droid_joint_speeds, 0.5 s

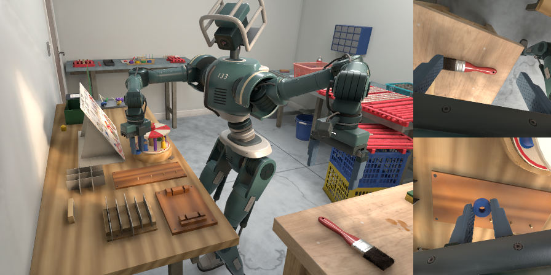R joints 87 15 -92 88 -93 88 -33, 464 -12 100, 0 0 -100, -96 -27 0, 25. L joints 40 125 -47 81 -64 92 147, 197 670 285, 0 0 -100, 0 -100 0, 110. Torso joints 412. Base. Camera 776 1058 642, -47 -79 -40, -87 50 3

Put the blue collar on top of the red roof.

[0.24, 0.51, 0.15, 0.71, 0.27, 0.20, 0.21, 1.00, 0.00, 0.00, 0.00, 0.00, 0.00, 0.00, 0.00, 0.00, 0.000, 0.000, 0.000, 0.000]
